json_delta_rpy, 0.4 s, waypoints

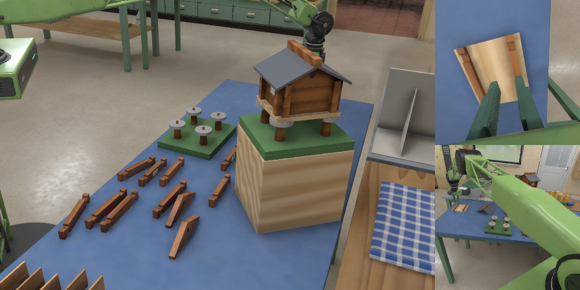R 1159 109 66, -1 0 -100, 48 87 0, 25. Base. Camera 475 -1345 676, 19 85 -49, 98 -21 2

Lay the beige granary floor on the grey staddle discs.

{"arm": {"position": {"x": 16.5, "y": 11.4, "z": -31.4}, "rotation": {"roll": 0.3, "pitch": -0.2, "yaw": -0.8}}, "base": {"forward": 0.0, "left": -0.1, "turn_left": 0.0}}
